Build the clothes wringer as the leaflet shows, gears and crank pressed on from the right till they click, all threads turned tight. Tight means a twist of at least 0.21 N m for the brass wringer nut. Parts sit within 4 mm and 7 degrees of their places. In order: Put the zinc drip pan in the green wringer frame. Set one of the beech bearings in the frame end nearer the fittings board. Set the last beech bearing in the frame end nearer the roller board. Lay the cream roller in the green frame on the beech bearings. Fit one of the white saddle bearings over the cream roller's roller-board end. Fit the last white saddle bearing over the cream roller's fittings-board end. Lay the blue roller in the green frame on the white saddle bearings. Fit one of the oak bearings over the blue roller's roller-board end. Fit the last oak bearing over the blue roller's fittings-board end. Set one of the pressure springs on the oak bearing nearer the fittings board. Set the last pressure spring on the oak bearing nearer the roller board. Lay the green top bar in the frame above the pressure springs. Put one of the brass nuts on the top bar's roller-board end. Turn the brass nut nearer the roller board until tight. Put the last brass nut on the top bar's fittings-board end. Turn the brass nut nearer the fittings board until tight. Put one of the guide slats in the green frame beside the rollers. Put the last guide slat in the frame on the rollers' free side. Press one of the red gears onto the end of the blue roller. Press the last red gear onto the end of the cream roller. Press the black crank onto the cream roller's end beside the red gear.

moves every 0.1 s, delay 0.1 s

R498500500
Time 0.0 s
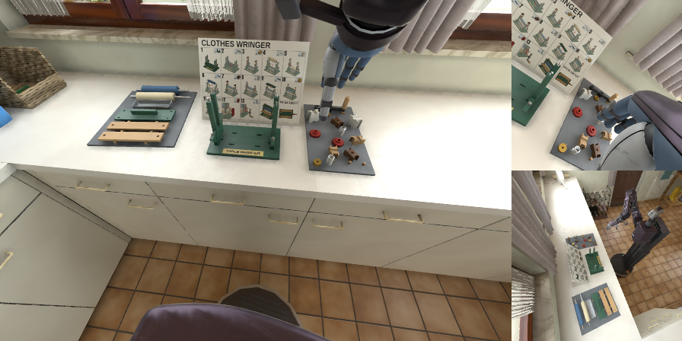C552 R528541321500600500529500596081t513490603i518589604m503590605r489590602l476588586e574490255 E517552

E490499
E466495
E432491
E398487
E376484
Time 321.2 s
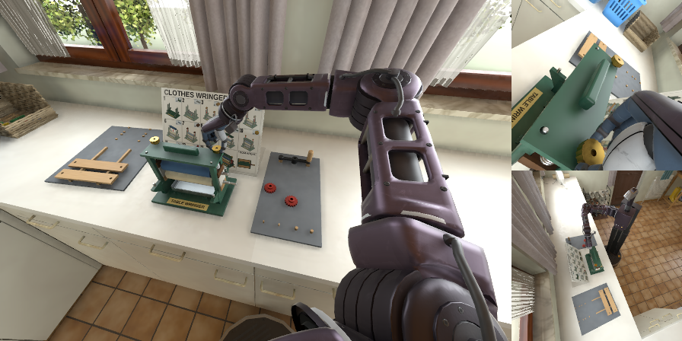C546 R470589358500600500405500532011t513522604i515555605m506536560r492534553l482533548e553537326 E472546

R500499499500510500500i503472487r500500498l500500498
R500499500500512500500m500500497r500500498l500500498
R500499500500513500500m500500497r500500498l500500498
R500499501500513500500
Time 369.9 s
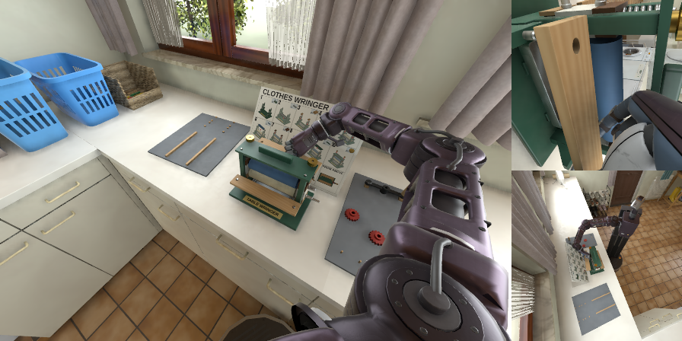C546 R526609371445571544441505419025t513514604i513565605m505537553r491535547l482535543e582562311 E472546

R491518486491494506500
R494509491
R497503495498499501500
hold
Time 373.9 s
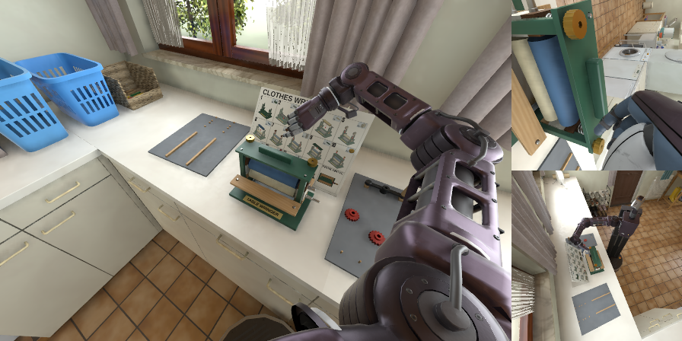C546 R527578372449571548441511420032t512509604i513570605m505536562r492533554l482533550e584553310 E472546

hold
hold
hold
Ri500501500m500500501
Rt500496501i501505501m500501510
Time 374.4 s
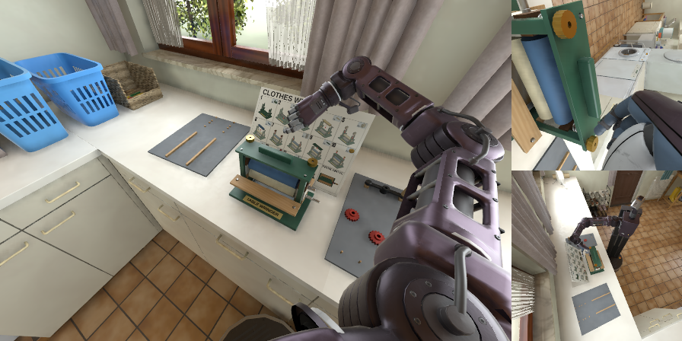C546 R527578372448571548441511420032t512509604i513570605m505536562r492534555l482533550e584552310 E472546

Rt500489500i504512500m499512529
Rt500484499i505516499m499531539
Rt500485498i506513498m500549531
Rm501541513
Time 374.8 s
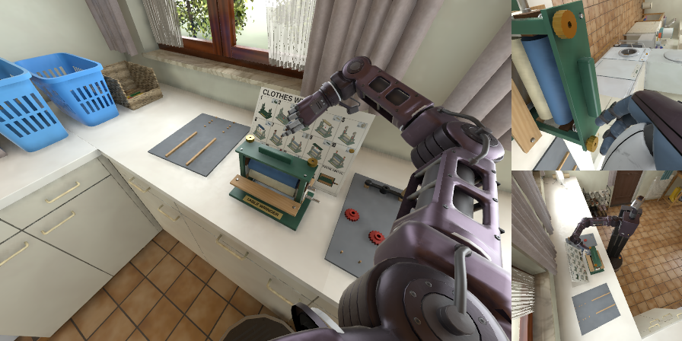C546 R527578372448571548441511420062t512496604i517585605m504555599r492534555l482533550e584552310 E472546

Rm501525501
Rm501509499
hold
hold
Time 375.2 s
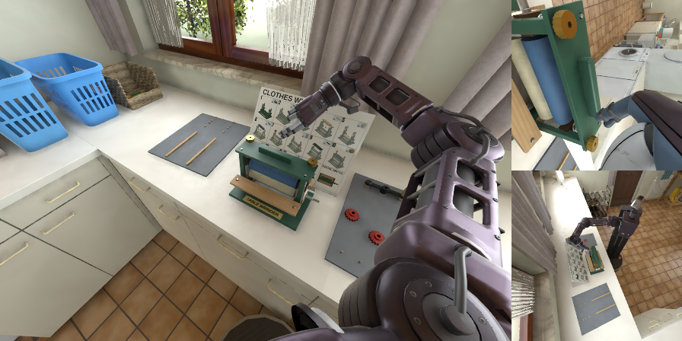C546 R527578372448571548441511420081t512489603i520587605m505590605r492534555l482533550e584553310 E472546

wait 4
R489499496498507501500t500517501i500489500m500488500
R478499493495515502500
R466499489491524503500i500490500m500488500
R460499487489529503500m500494500
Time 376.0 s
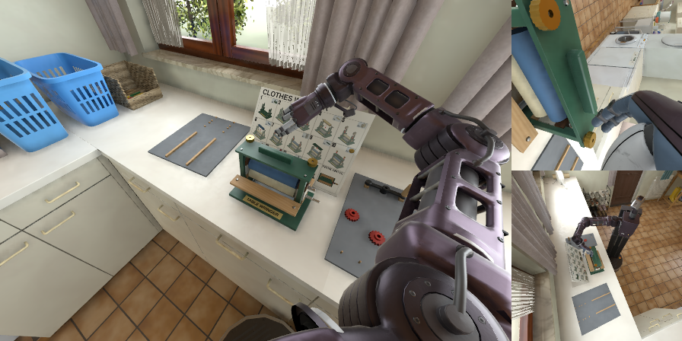C546 R520578371456573552428506431059t512505604i520576605m505578605r492534555l482533550e585553308 E472546

R456499486488532503500t500503500i500495500m500495500
R454498486489533503500i500496500m500495500
R454498486489533503500
R453498486488533504500t500507500
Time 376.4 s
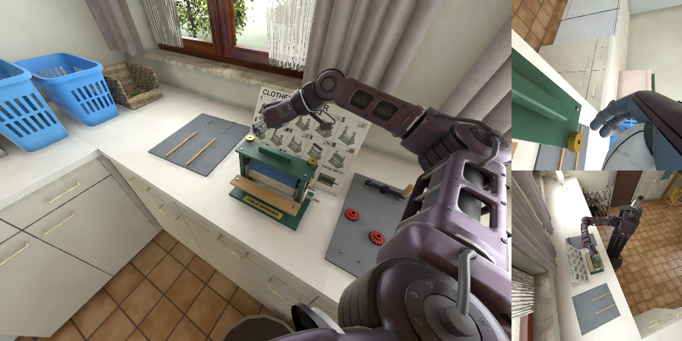C546 R506578367475579555407496463052t512508604i520571606m505572605r492534555l482533550e586552308 E472546

R454499486488532504500t500500501i500499500e479489517
R454499486488533504500t500499500e473489521
R455498487488533504500
R455498488488534504500
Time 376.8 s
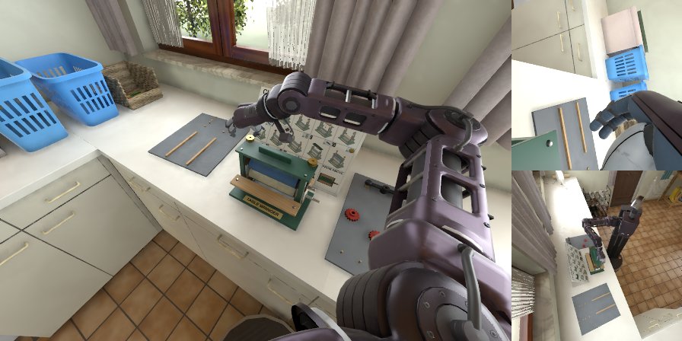C546 R487578361496588547401489512050t512509605i520571606m505571605r492534555l482533550e574548318 E472546

R455498489488534504500
R455498489489534504500
R456498489489533504500e441478517
R456498488488533504500e438468511
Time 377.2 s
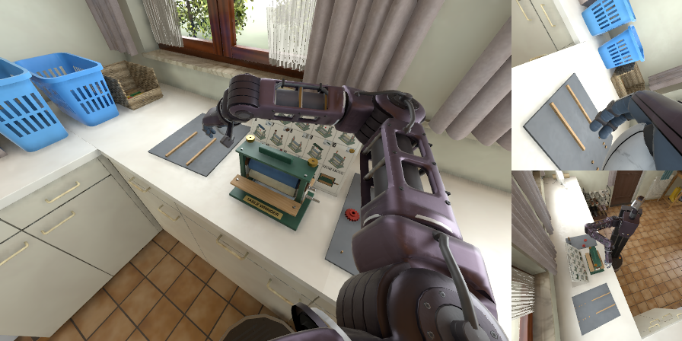C546 R471578357510594532417490556050t512508604i520571606m505571605r492534555l482533550e553544327 E472546

R458498488488532503500e438461503
R460499489489531503500e440464497
R468499491492525502500e451470493
R477499493494518502500e465480493
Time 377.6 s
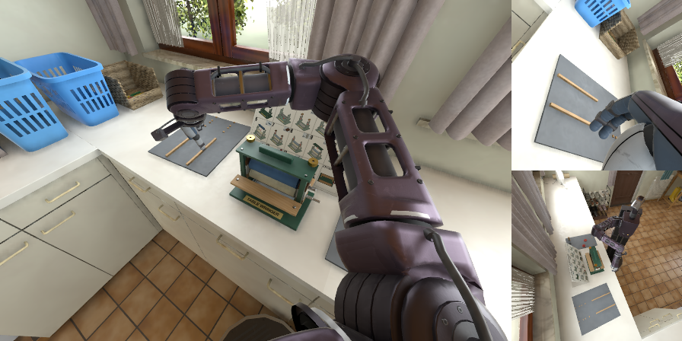C546 R456577353515598512446498584050t512508604i520571606m505571605r492534555l482533550e531530327 E472546

R489499496497510501500e482491496
R496499498e493496498
hold
hold
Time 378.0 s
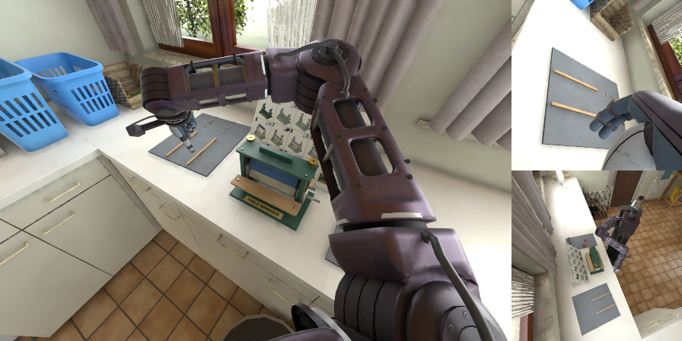C546 R453577352515598508454500589050t512508604i520571606m505571605r492534555l482533550e525527325 E472546

hold
R499500498 B499499496
B495497484
B489493466
B483490449
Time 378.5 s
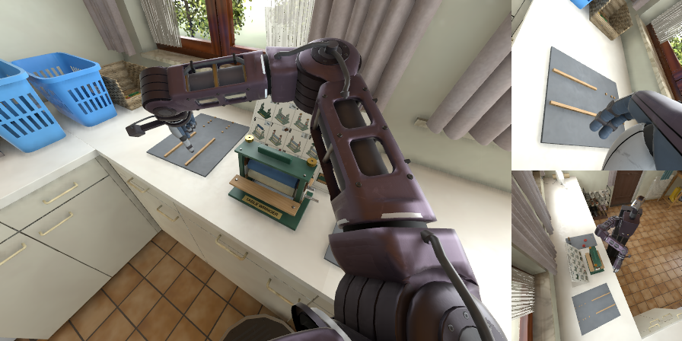C546 R453578352516598508454500589050t512508604i520571606m505571605r492534555l482533550e529527324 E472546

R504497497500500501500 B480488438
B478487432
B477486430
B479487435
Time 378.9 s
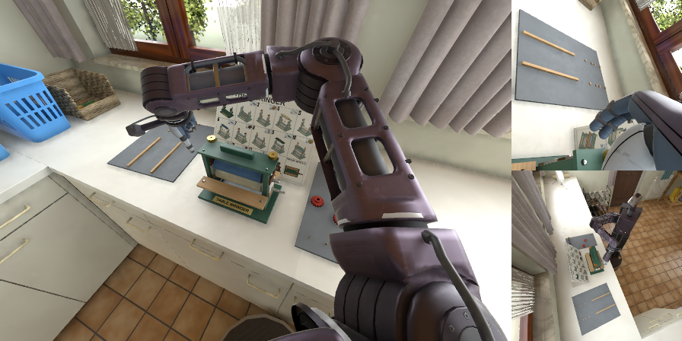C546 R453577352515599508454500589050t512508604i520571606m505571605r492534555l482533550e525527325 E472546

B483490447
B488493462
B493496479
B497497488
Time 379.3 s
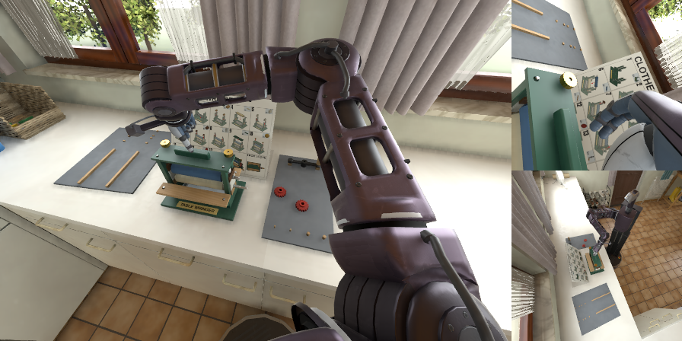C546 R453577352515599508454500589050t512508604i520571606m505571605r492534555l482533550e525527326 E472546

B496495482
B492489466
B488484449
B485481437
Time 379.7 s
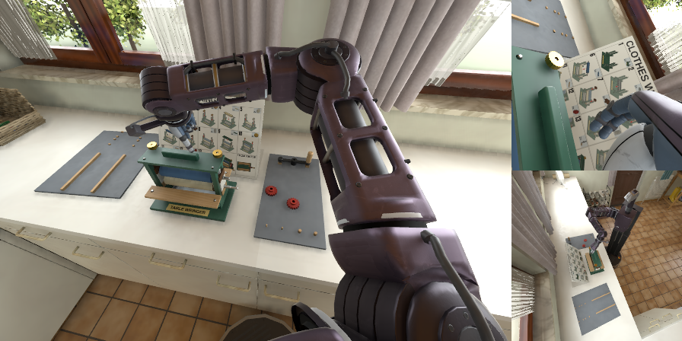C546 R454578352516598508454500589050t512508604i520571606m505571605r492534555l482533550e528527325 E472546

B483479431
B483479432
B485481439
B488485449
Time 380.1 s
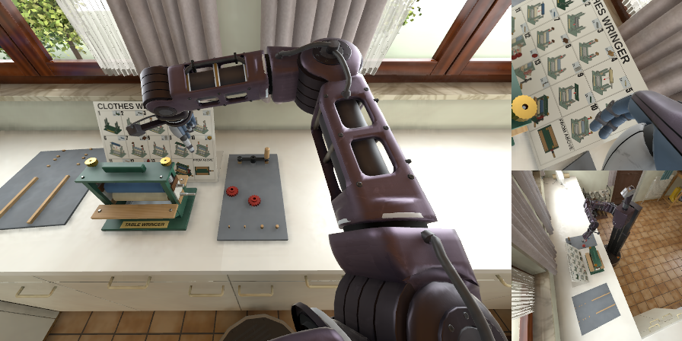C546 R453577352515599508454500589050t512508604i520571606m505571605r492534555l482533550e528527325 E472546

R497500498 B492490464
B496495483
hold
hold
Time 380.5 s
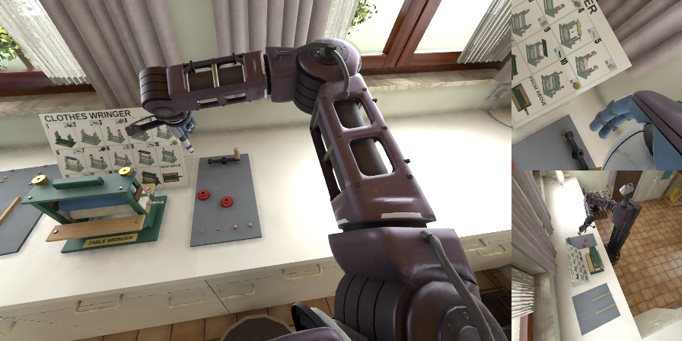C546 R453577352515599508454500589050t512508604i520571606m505571605r492534555l482533550e524527326 E472546

hold
hold
hold
hold
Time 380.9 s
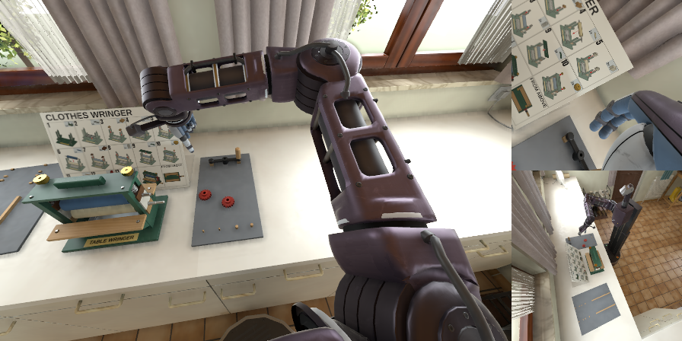C546 R453577352515599508454500589050t512508604i520571606m505571605r492534555l482533550e526527325 E472546

hold
hold
R499514498e498498499
R499531499e495498499
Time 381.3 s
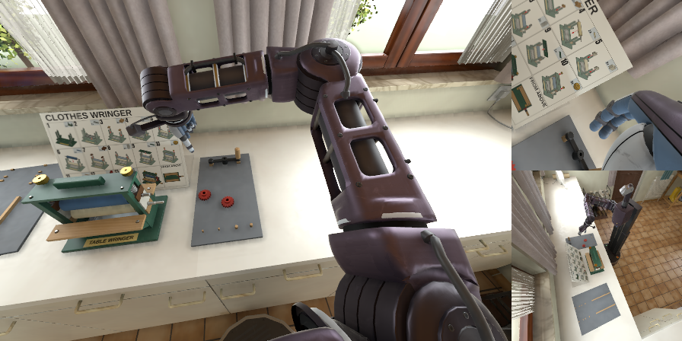C546 R453578352515599508454500589050t512508604i520571606m505571605r492534555l482533550e525527325 E472546

R499549499e491506501
R498558499e489520505
R498565499e489532508
R498565499500499500500e491541509
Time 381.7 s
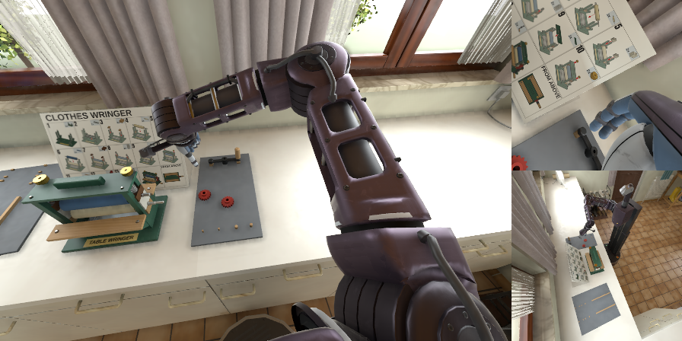C546 R453597352515599508454500589050t512508604i520571606m505571605r492534555l482533550e521533327 E472546

R499563498e490542507
R499561498e490540504
R499549498
R499535498500500500500
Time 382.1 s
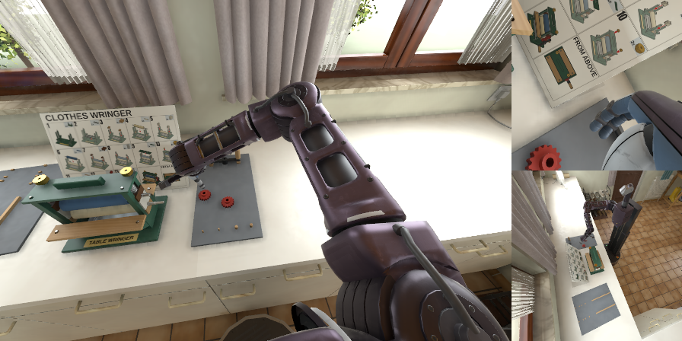C546 R452621352515599508453500588050t512508604i520571606m505571605r492534555l482533550e517548329 E472546

R500518498
hold
hold
hold
